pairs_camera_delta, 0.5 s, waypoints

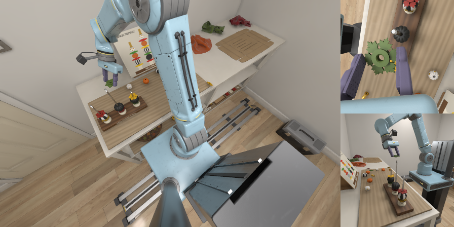R -303 -162 539, -27 81 53, -87 -43 22, 47. Camera 702, 0 -46 -89

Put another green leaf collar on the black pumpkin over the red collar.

position x=-35 y=+17 z=-4 grip=-9
